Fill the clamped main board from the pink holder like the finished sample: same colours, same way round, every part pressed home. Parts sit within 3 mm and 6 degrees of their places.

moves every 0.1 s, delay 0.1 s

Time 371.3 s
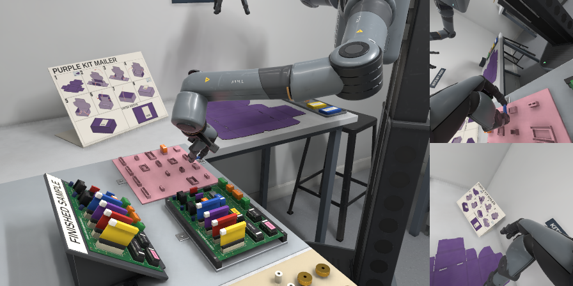C524 R512525615501600500404501528096t517487622i529606623m506607625r482607621e598511661 L482607476466590527448506415006t516470624i525440625m506456568r487459560e562537421

L502498495487475486500
L501498495488475484500t502494498i500505498
L501499495490475482500t502495499i500504499m500500499
L501499495493474481500
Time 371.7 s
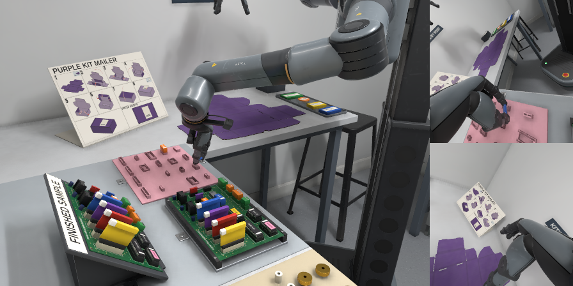C524 R512525615501600500404501528096t517487622i529606623m506607625r482607621e598511661 L484607473483599499483496402005t516470624i525440625m506456568r487459560e560527418

L501499493495474480500t501496499
L501500492497475480500
L500501492499475480500
L501502492502475480500
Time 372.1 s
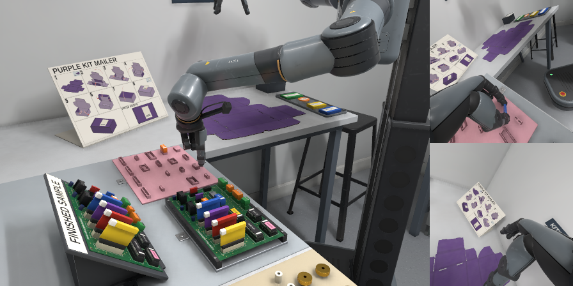C524 R512525615501600500404501528096t517487622i529606623m506607625r482607621e598511661 L485606470515599493518490402005t517470624i525440625m506456567r487459560e557526419

L501502491504476480500
L502503490506476481500
L502504490509475482500
L503505490510476484500
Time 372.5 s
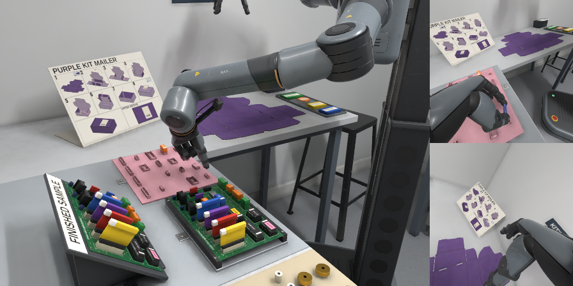C524 R512525615501600500404501528096t517487622i529606623m506607625r482607621e598511661 L487607466542590510549487414005t517470623i525440625m506456567r487459560e555529420

L503505492509482488500e503505500
L502505494507488492500
L501505497504493496500
L500505500
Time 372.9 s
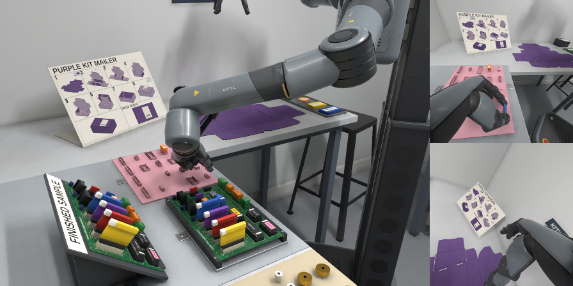C524 R512525615501600500404501528096t517487622i529606623m506607625r482607621e598511661 L488609464551580533567488426005t517470623i525440625m506456567r487459560e557531420

L500503501500499500500
L500502500
hold
hold
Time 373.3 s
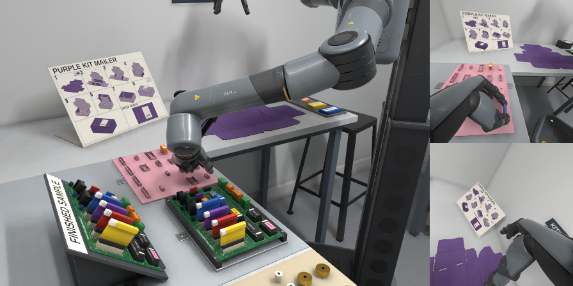C524 R512525615501600500404501528096t517487622i529606623m506607625r482607621e598511661 L488610464551579534568488428005t517470623i525440625m506456567r487459560e557533421

L500500500
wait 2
L500501500
L501503500
L501503500
L500503500
